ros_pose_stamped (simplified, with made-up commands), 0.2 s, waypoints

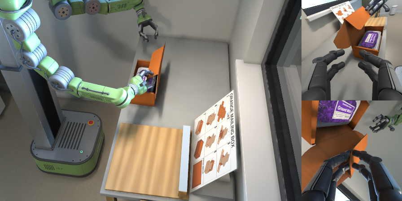R 607 -68 986, 42 88 -23, -54 45 71, 0, tips 18 -6 148, 18 9 147, -18 7 145, -18 -7 146. L 566 287 965, 46 -78 -42, -89 -41 -21, 34, tips 19 25 146, 18 -25 147, -18 -25 147, -18 25 146. Base. Camera 751 -1210 2104, -8 66 -75, 99 13 1
right_pose: {position: {x: 0.6066, y: -0.0678, z: 0.9857}, orientation: {x: -0.118, y: 0.777, z: 0.513, w: 0.347}}
right_gripper: {position: 0.0000}
right_thumb: {thumb_x: 0.0184, thumb_y: -0.0056, thumb_z: 0.1476}
right_index: {index_x: 0.0184, index_y: 0.0085, index_z: 0.1467}
right_middle: {middle_x: -0.0184, middle_y: 0.0071, middle_z: 0.1449}
right_ring: {ring_x: -0.0184, ring_y: -0.0075, ring_z: 0.1460}
left_pose: {position: {x: 0.5656, y: 0.2869, z: 0.9652}, orientation: {x: 0.678, y: -0.502, z: 0.495, w: 0.208}}
left_gripper: {position: 0.0343}
left_thumb: {thumb_x: 0.0187, thumb_y: 0.0249, thumb_z: 0.1462}
left_index: {index_x: 0.0184, index_y: -0.0254, index_z: 0.1465}
left_middle: {middle_x: -0.0184, middle_y: -0.0252, middle_z: 0.1468}
left_ring: {ring_x: -0.0184, ring_y: 0.0252, ring_z: 0.1464}
base: {forward: 0.0000, left: 0.0000, turn_left: 0.000}

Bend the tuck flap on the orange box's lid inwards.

right_pose: {position: {x: 0.6066, y: -0.0674, z: 0.9797}, orientation: {x: -0.124, y: 0.783, z: 0.504, w: 0.343}}
right_thumb: {thumb_x: 0.0183, thumb_y: 0.0132, thumb_z: 0.1370}
right_index: {index_x: 0.0184, index_y: -0.0189, index_z: 0.1316}
right_middle: {middle_x: -0.0184, middle_y: -0.0149, middle_z: 0.1350}
right_ring: {ring_x: -0.0184, ring_y: 0.0180, ring_z: 0.1309}
left_pose: {position: {x: 0.5661, y: 0.2868, z: 0.9650}, orientation: {x: 0.678, y: -0.502, z: 0.495, w: 0.208}}
left_middle: {middle_x: -0.0184, middle_y: -0.0253, middle_z: 0.1468}
left_ring: {ring_x: -0.0184, ring_y: 0.0253, ring_z: 0.1463}
